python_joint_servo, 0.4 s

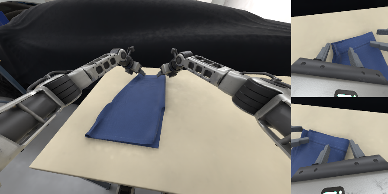R joints 79 11 -79 45 76 -47 7, 712 -47 230, 57 36 -74, 46 -88 -7, 61. L joints 74 15 -64 43 75 -52 -11, 718 105 231, 54 -40 -74, -53 -85 7, 56. Torso joints 306. Base. Head 6 43. Camera 122 8 574, 73 7 -68, 10 -100 0
right.servo_j([1.379, 0.193, -1.374, 0.778, 1.321, -0.812, 0.114])
right.gripper.move(0.061)
left.servo_j([1.296, 0.269, -1.113, 0.745, 1.308, -0.908, -0.192])
left.gripper.move(0.056)
torso.move(0.306)
base.move(0.000, 0.000, 0.000)
head.move(0.099, 0.750)

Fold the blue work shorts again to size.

right.servo_j([1.332, 0.174, -1.372, 0.740, 1.309, -0.767, 0.091])
left.servo_j([1.253, 0.247, -1.105, 0.700, 1.306, -0.862, -0.233])
